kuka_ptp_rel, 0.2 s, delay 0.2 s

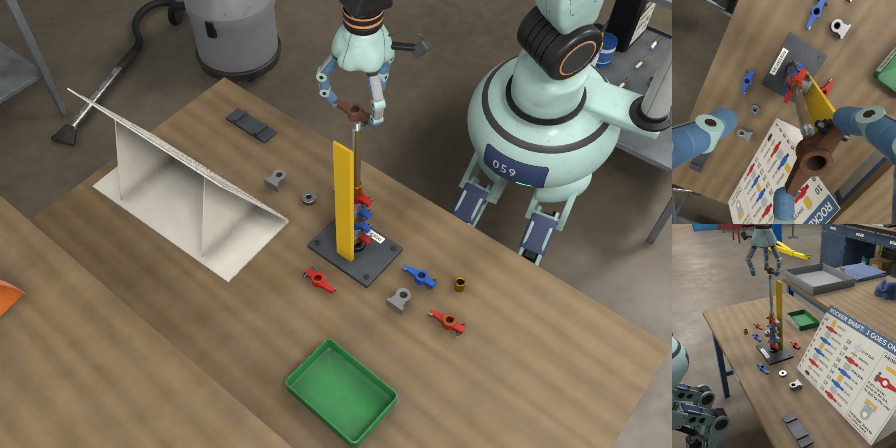R joints 31 1 94 6 77 -25, 362 -201 396, 0 0 -100, 99 -13 0, 81, tips 0 -47 147, 42 24 146, -43 25 147. Torso joints 205. Base. Camera 1076 217 1171, -49 -33 -80, -53 85 -2

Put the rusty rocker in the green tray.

PTP_REL {A1 -2.06, A2 1.51, A3 -3.26, A4 -0.38, A5 1.56, A6 2.28}
GRIP(65.3)
SET_middle({middle_x 1.0, middle_y -0.6, middle_z -0.1})
